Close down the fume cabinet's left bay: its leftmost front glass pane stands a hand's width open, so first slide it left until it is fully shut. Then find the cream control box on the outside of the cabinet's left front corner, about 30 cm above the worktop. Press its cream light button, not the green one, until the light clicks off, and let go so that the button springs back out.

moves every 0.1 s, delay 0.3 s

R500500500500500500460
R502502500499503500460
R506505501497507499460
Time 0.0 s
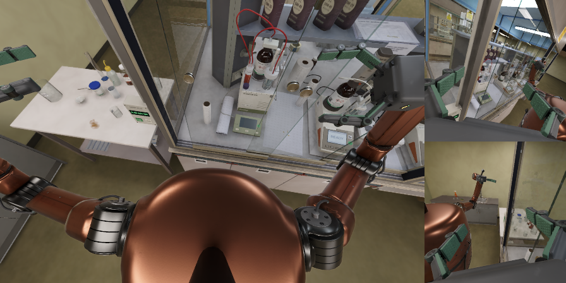C563 R562567315402515513508469595138e636644295 L405561322582507557557491419138e354642266

R510510502495512499460
R514513503493517498460
R517515503491520498460
R518516504490522498460
R519517504490523498460
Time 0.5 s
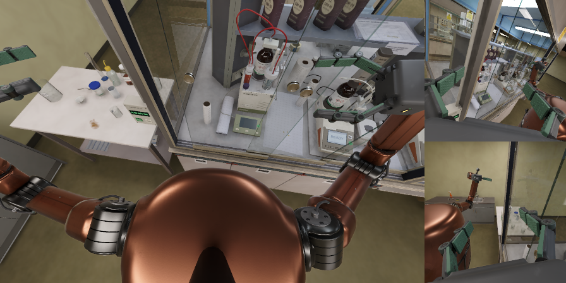C563 R563569315403516518513472595115e638644291 L405561322582507557557491419138e354642265

R519518504490524498460
R519518504490524498460
R519518504490523498460
R519518504490523497460
R519518504490523497460
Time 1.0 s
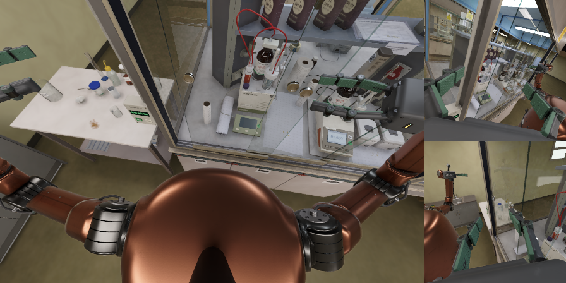C563 R571576317415523547544485588065e647645276 L405561322582507557557491419138e354642266

R519518504490523497460
R519518504490523498467
R519518504489524498500
R520518504489524498500
R520518503489524498500
